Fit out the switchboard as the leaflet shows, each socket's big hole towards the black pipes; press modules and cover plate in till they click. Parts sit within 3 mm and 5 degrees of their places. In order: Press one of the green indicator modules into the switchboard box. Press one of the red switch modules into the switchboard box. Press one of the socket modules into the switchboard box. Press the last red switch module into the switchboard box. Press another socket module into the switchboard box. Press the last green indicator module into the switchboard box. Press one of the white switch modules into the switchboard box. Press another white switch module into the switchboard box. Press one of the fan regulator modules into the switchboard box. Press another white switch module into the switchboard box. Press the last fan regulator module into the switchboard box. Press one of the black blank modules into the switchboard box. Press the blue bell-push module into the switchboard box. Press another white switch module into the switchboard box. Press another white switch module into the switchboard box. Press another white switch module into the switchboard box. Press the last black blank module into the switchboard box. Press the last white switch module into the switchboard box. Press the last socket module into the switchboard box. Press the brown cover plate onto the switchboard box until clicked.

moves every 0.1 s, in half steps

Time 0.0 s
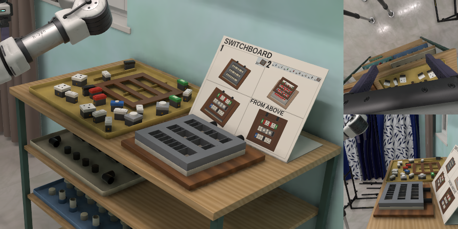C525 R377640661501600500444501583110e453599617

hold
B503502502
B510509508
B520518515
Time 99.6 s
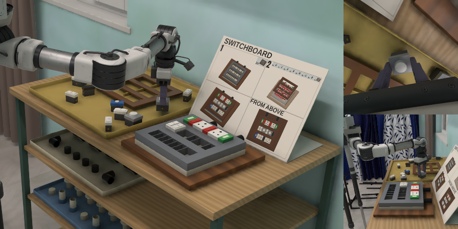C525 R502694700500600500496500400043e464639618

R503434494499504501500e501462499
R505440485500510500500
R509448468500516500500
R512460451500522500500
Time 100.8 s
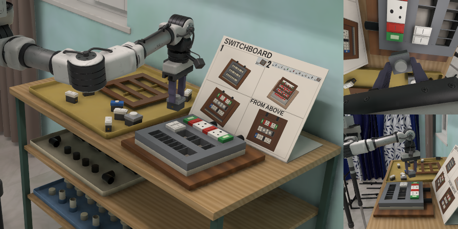C525 R513677659500600501446501416043e452632593

R529502395499536501500e469494458
R526506403499534501500e473492465
R522508417500528500500e479498471
R516510440500520500500e484504479
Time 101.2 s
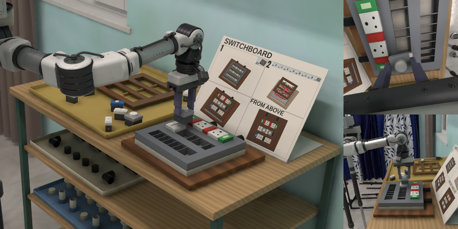C525 R518678638500600500428500431043e446631585

R510512464499514499500e492506488
R505510485e495504494
Re499500499
hold
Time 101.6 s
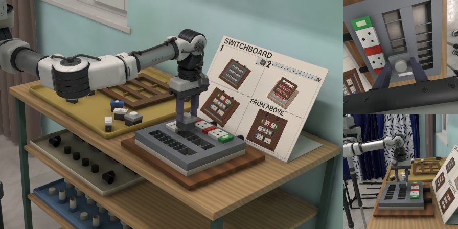C525 R519680633500600500423500436043e445632584

R499500499
hold
R500502500
R499508501
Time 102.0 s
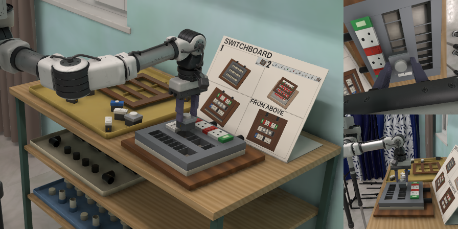C525 R519680633500600500423500436043e445632583

R499514501
R500522500
R500526500
R500530500
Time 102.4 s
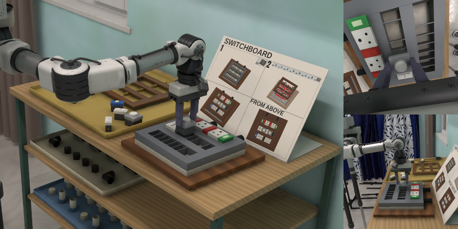C525 R519684633500600500423500436043e445635583

R500530500500502500500
R500532500
R500536500
R500540500e501512501
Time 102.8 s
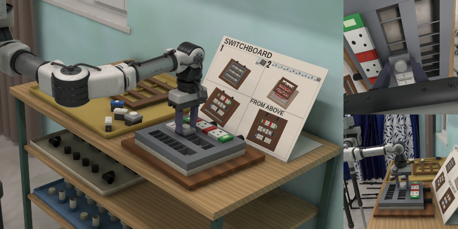C525 R519690633501600500423501436043e444638583

R500536500
R500526500
R500518500
R500506500
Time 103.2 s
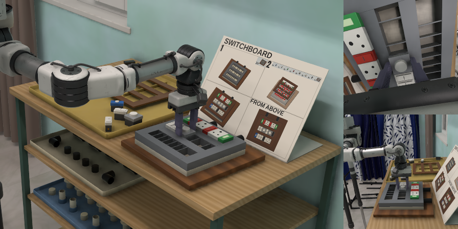C525 R519691633501600500423501436043e444638583

R499502501
R499500501
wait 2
R500500500500500503510
R500500500500500503507
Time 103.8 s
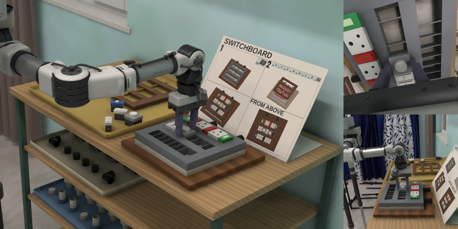C525 R519691633500600500423500436043e444638583

hold
R499500501500500500500
R500500500
hold
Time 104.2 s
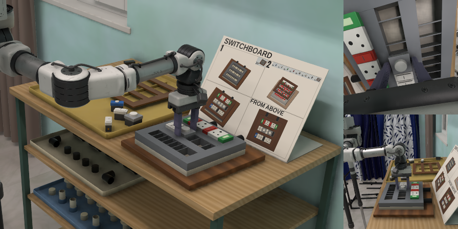C525 R519691633500600500423500436050e444638583

R500496500
R500488500
R499476501
R494466505
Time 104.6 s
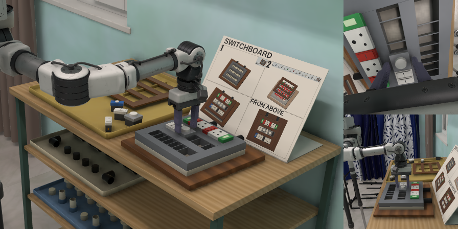C525 R519688634500600500423500436050e444637583

R482464516500506500500
R465470532500514500500e493486493
R447480551500522500500e493490493
R433490563500528500500e495494494
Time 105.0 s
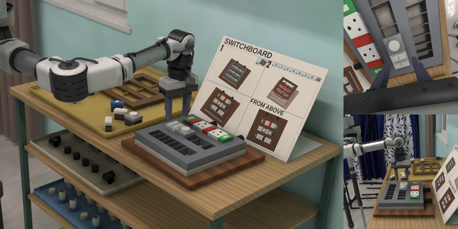C525 R510682642501600500416501446050e444634582

R426496570499532501500e501504501
R424498574500534503500e505502506
R423500576501534501500e508500509
R424500574500534500500
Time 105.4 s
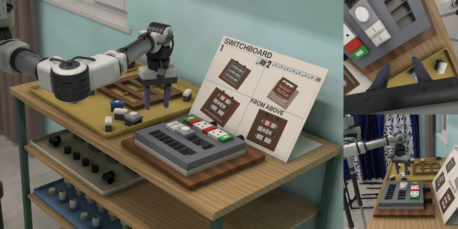C525 R494682657501600500405501468050e444634583

R422500574500534500500
R423498576501534501500
R424502574501534501500e523502528
R427506572501534501500e527496535
